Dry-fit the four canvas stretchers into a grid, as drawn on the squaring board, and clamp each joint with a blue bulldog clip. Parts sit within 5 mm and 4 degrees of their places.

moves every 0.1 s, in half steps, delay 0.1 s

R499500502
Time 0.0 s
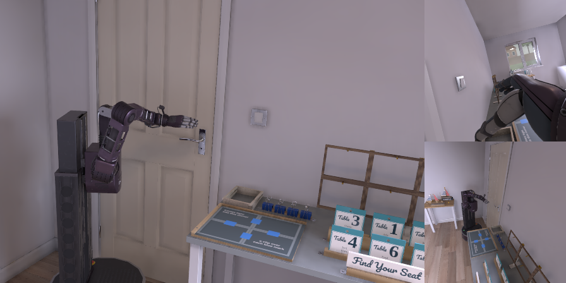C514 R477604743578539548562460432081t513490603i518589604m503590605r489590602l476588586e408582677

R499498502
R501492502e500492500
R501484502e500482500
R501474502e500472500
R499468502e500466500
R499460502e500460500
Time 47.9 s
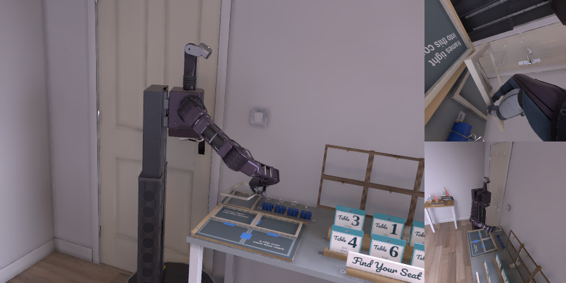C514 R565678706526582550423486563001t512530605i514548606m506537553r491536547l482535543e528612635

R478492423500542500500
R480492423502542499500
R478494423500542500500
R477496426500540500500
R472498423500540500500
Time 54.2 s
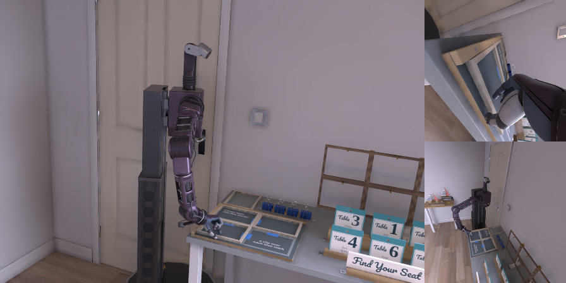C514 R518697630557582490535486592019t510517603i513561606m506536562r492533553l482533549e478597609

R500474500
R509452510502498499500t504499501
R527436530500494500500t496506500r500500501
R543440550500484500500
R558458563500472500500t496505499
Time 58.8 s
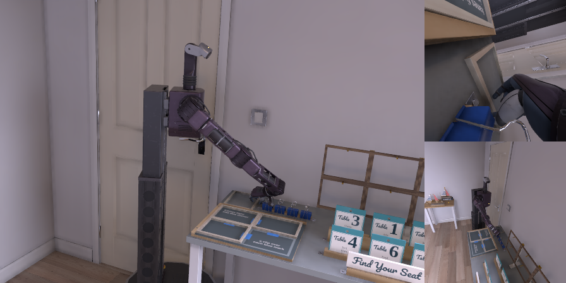C514 R569699729508582557407486534017t511520604i513561606m506537562r492533555l482533550e540625683

Rt502499501
Rt503498501
Rt502502501i500493500
Rt502503501
Ri500492499
Rt503504500i501492499
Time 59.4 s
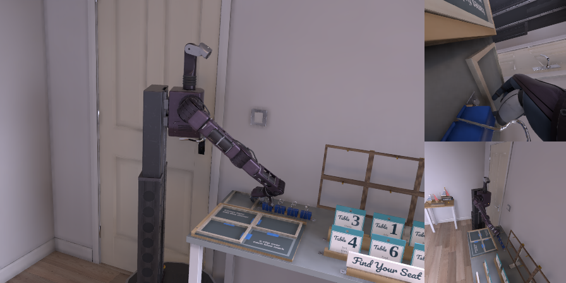C514 R569700729509582557407486534011t510522604i513555606m506537562r492533555l482533550e540625683

Rt503505500
Rt503505500i501495500
Rt503505500i501496500
Rt503506500i500496500
Rt503506500
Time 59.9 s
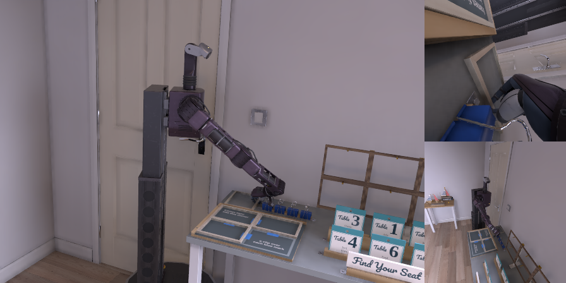C514 R569700729508582557407486534003t510526605i514547606m506537562r492533555l482533550e540625683

Rt503505499i500496499
Rt503508497i501492496m500500498r500501498l500500498
Rt504509497i502490496m500500497r500500497l501500498
Rt504511497i502490497
Rt503511497m500500497r500500498l501501498
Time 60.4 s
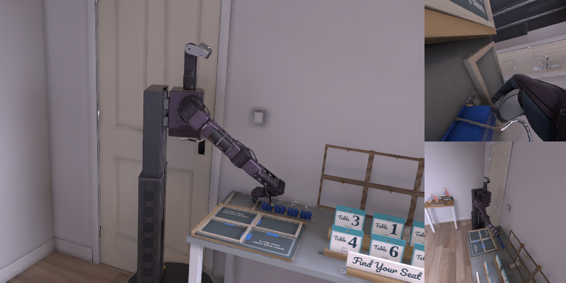C514 R569700729508582557407486534001t510527604i514545605m506537559r492534553l482533548e540625683

Rr500500498
Rm500500497r500500498l500500498
hold
R498498501m500500498r500500498l500500498
R498480501m500500498r500500498
R500456500t503510498i501492497m500500498r500501498l500501498
R499424498t502507499i500495498
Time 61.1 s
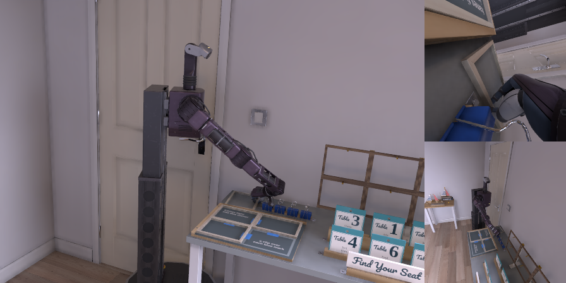C514 R569698729508582557407486534001t510527604i514545606m506537555r492533549l482533545e540624677

R500404492i500494497m500500501r500501500l500501500
R501412460500508500500t503508498i501492497r500501500
R504438426500518500500t503509497i501491497
R505464407500528500500t503510497m500500499l500500499
R503482408502536501500i501490496m500501498r499501499
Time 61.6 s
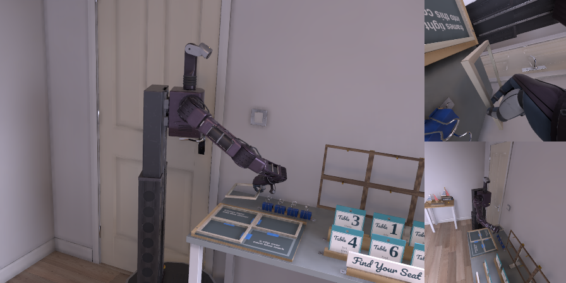C514 R570680719513582555410487541001t510528604i514546606m506537555r492535549l482535544e539615651

R504490413502540501500
R505494415500542500500i502490496r500501499l500501499e452482420
R505492415500542500500t503507498i501493497
R505492415500542500500t503505499i501495498m500499501r500500501l501500501
R505492415500542500500m500499502r500499502l501499502
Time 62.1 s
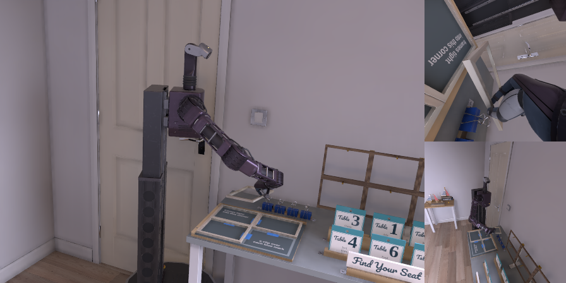C514 R572677697531582548429486569002t510528604i514546605m506538553r492536548l481535543e526610631

R505494415500542500500m500499503
R503494416500542500500r500499502l500499502
R502498412500540500500
R500500404500536500500
R499504396500534500500
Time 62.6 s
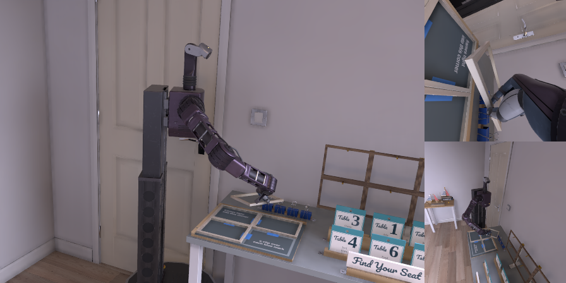C514 R574676675546582534458486589002t510527605i514546605m506537556r492535551l482534546e513606620

R496506393500534500500
R494510393500534500500
R491512396500538500500
R488516401500540500500
R486518400498542501500
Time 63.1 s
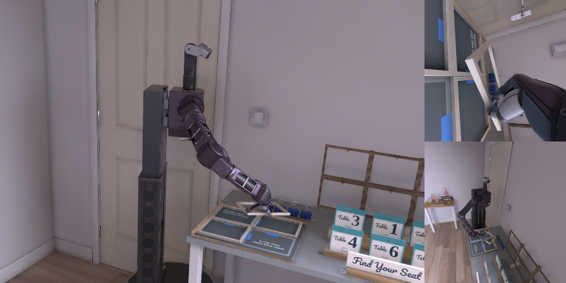C514 R573678648553582519487486598002t510527605i514546605m506537556r492535551l482534546e502604614

R484520402498542499500
R485520404499542498500
R485520404500542500500
R486518406500538500500
R487516412500534500500
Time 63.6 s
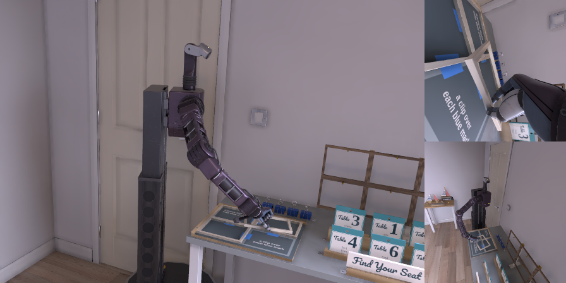C514 R569684620557582498525486596002t510527605i514546605m506537556r492535551l482534546e495604612

R490514430500524500500
R494510450498516501500
R497506474
hold
hold
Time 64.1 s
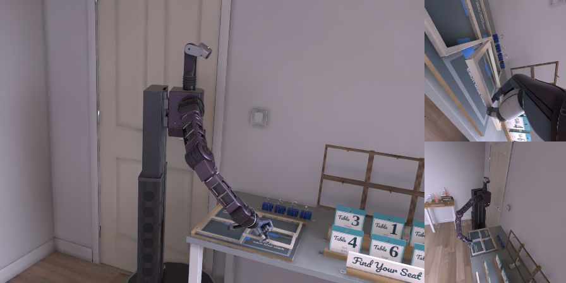C514 R567686608556582490537486592002t510527605i514546605m506537556r492535551l482534546e495607613

hold
hold
Rt501506499m500500501
hold
hold
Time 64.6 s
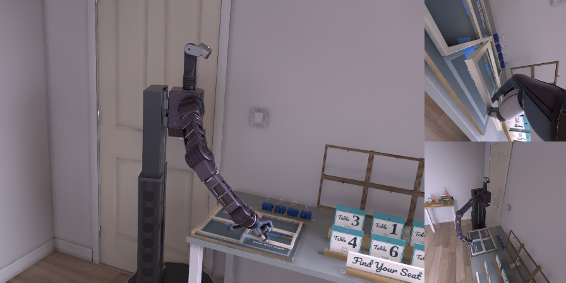C514 R567686608556582490537486592001t510527605i514546605m506537557r492535551l482534546e495607613

hold
R499514502500506500500
R499532502502510499500
R497546505502510499500
R495546506500508500500
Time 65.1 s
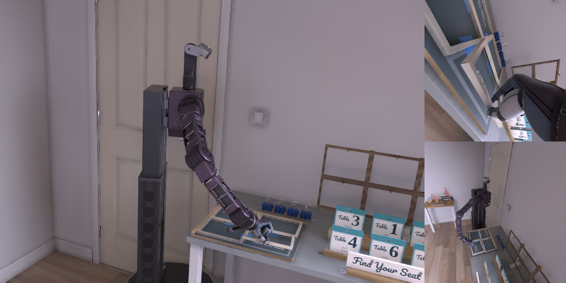C514 R567692608556582488541485590001t509528605i514546605m506537557r492535551l482534546e495611616

R495534510
R496520514
R494508516
R492502517
R493500512
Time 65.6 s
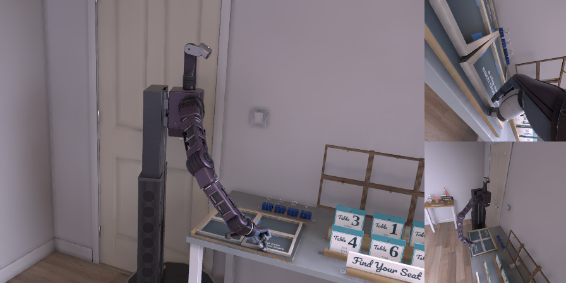C514 R566697611555582487543486589002t509527605i514546605m506537557r492535551l482534546e495614617

hold
R499500504t504507498i501494498
Rt504508498i501493498m500500499r500500499
Rt504509498i501492498m500500498l500501499
Rt502505499i501496499m500500499
Rt499500500i500501500m500500501r500500501l500500501
Rt500498500i500503500r500500501l500499501
Rt500496500i499505500
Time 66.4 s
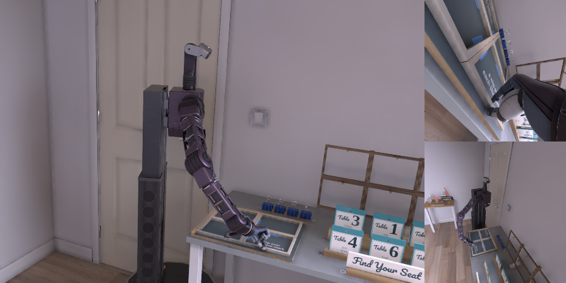C514 R566697612555582487543486589003t508526605i514547606m506537557r492535550l482534546e494614617

Rt502490500i499511500m500500502r500500501l500500501
Rt504481499i499519500r500499502
Rt506480499m500500502r500499503l500500501
Rt507482499m500500502l500500501
Rt503495500m499500503r500500502l501499503
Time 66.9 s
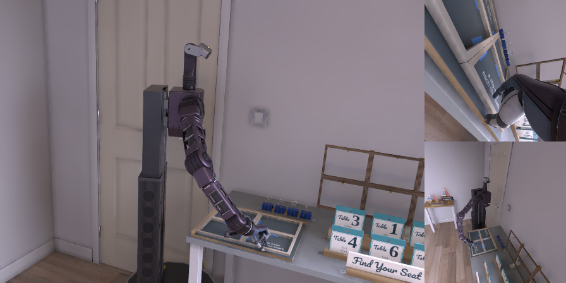C514 R566697612555582487542486589034t513505604i513567606m506537560r492534554l481534547e494614617

Rt500504501r500500502
Rt499507501m500500502
hold
hold
Rt500503500
hold
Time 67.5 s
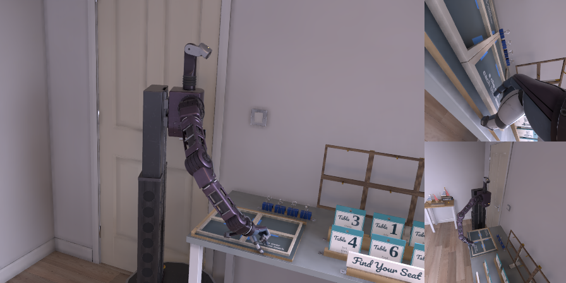C514 R566697612555582487543486589030t513510605i513567606m505537563r492534556l482533550e494614617

hold
R501488502t500503500
R501468502
R500444515
R500424537501500504500t500500499
R504422565504498515500t500499500
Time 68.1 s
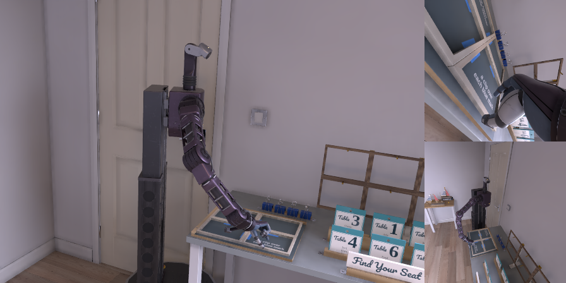C514 R566688614555583487543486589027t513512605i513567606m505537563r492534556l482533550e491605612

R506438588506494527500
R510454601508492535500
R511462605509492539500
R511462603510492541500
R511462603508492541500
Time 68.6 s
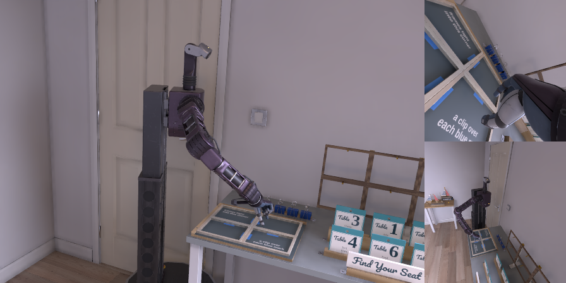C514 R567675640527596496540493591028t513511605i513567606m505537563r492534556l482533550e498592609

R510464601506494542500
R510466599505494540500e564484519
R508470587505496532500e562488522
R507476567504496520500e544490516
R502484543501498510500e524498510
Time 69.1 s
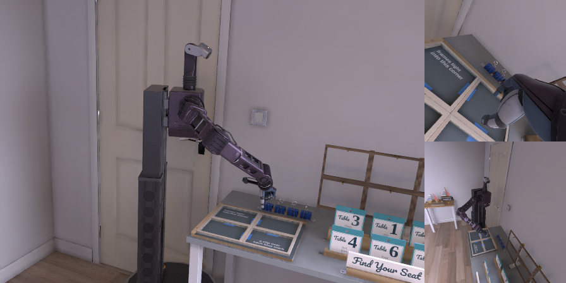C514 R569668661501600500537500593028t513511605i513567606m505537563r492534556l482533550e512589613

R500492521
R498496509501500502500
R499498502
hold
hold
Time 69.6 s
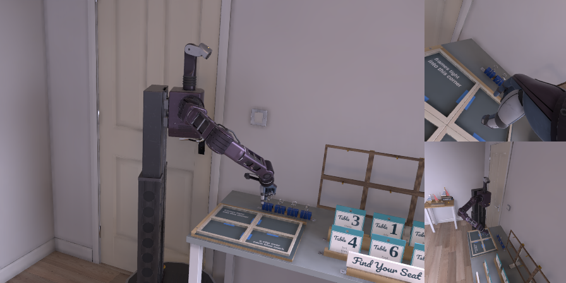C514 R569668662500600500537500593028t513511605i513567606m505537563r492534556l482533550e513589614

Rt500498500i500504500
Rt500491501i500511501
Rt500484500i500517500
Rt500482498i500516498
Rt500487498i500510498
hold
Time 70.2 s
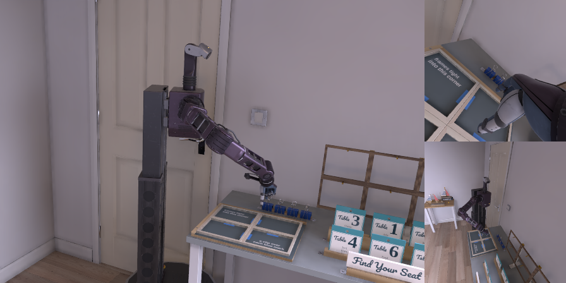C514 R569668662500600500537500593055t513494604i512586605m505537563r492534556l482533550e513589614

hold
hold
hold
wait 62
R504500522t500507500i500494500
R511502545t500512497i500488493
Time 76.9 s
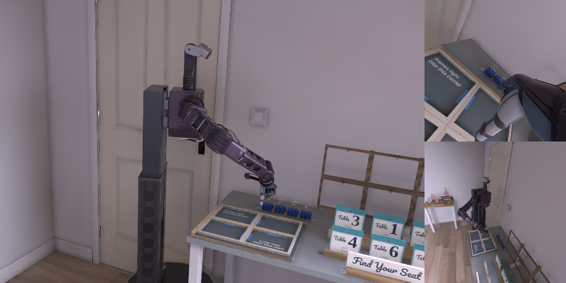C514 R569668663500600500537500593057t513491603i512586605m505537563r492534556l482533550e514589614

R518506576t500515491i500487490
R523510595t500514487i500489487
R527514609t500509493i500495497
R529520615t500510499i501491499m500500498r500500498l500500499
R527526617t500502498i500500499m499500500r500501500l500500501
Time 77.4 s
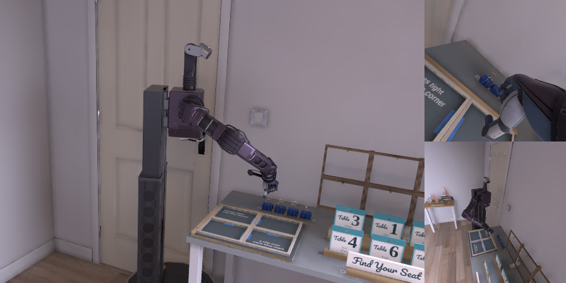C514 R576672688500600500536500593026t513513594i513566594m505537562r492534555l482533549e529592625

R526530613t500507498i501493497m500500499r500500499l500500499e573516579
R524534605t501514496i502487495m500500497r500500498l500500498
R523536595t500500498i500499498m500500501r500500501l501500500
R517530574t500493499i499507500l500500501
R513520552
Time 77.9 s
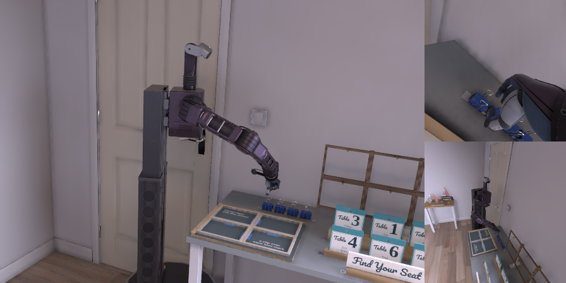C514 R581679710499600500536501593020t513516590i514563591m505537562r492534555l482533549e543597644

R506510527
R501504512
hold
hold
hold
hold
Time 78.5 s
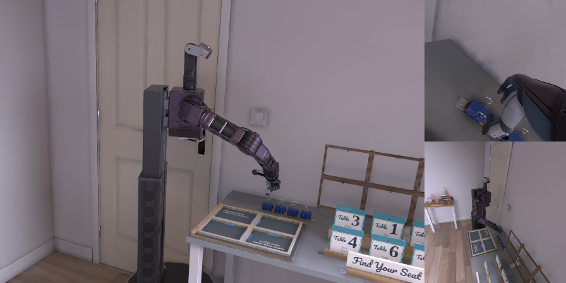C514 R582681713500600500537500593028t513512590i513567591m505537563r492534556l482533550e545599647

R496498501
R496498499
hold
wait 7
R499510502
R499524502
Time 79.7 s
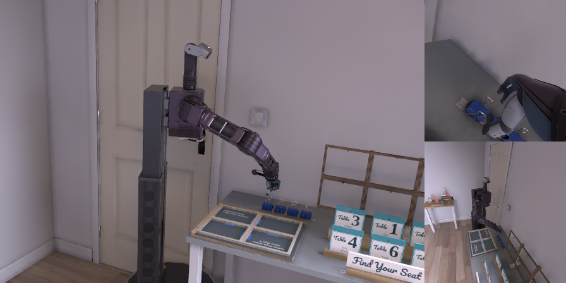C514 R582681713500600500537500593028t513512590i513567591m505537563r492534556l482533550e544599647

R499532502
R499534502
R498532501
R498526501
hold
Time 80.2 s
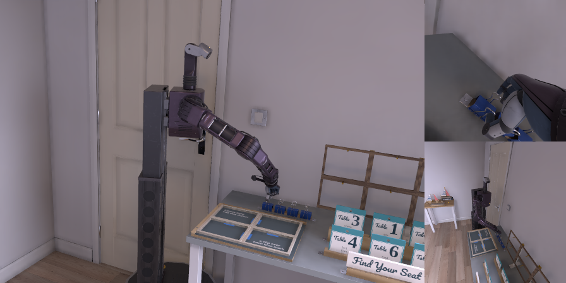C514 R582689713500600500537500593028t513512590i513567591m505537563r492534556l482533550e543605649

R499504502
hold
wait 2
Rt501509500i502488500
Rt501511500
Rt501510500i501492500
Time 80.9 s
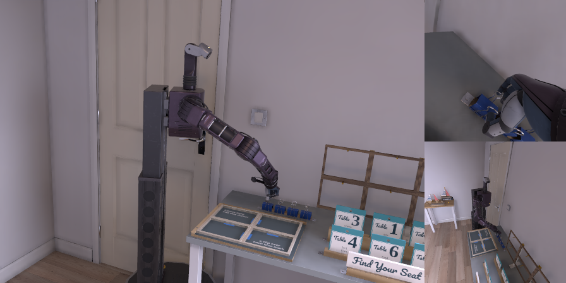C514 R582690713500600500537500593017t514518591i514558592m505537563r492534556l482533550e543606650

Rt501506500i500496500
Rt499497499i500496498m500500499r500500499
Rt500502498i502490496m500500497r500500497l501500498
Rt500505497i502490495
Rt501507498i501492497m500500497
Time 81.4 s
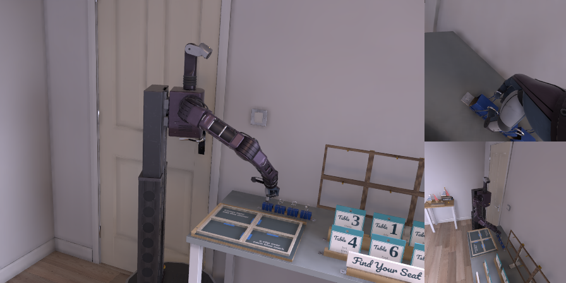C514 R582690713500600500537500593008t514522590i516550589m505537560r492534553l482533548e543606650

Rt501507498m500500497r500500498l501500498
Rt501504499i501495500r500500498
Rt500502499m500500497r500500498l500500498
Rt500501500i500496501r500500498l500500498
Rt500500499i500498500m500500498r500500498
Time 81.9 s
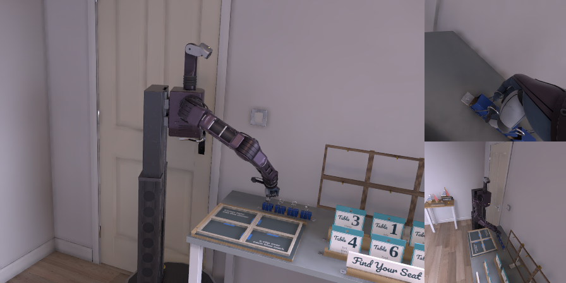C514 R582690713500600500537500593003t515526590i516547591m505537556r492534551l483533546e543606650

Rt500499500r500501499l500501499
Ri500498499m500500501
R498494501l500501501
Ri500499500m500500502r499500501
R498494501t500500499m500500502r500500502l500500502
Ri500499500m500500502r500500502
Rt500500499m500500502r500500502l500499502
Ri500499499m500500502
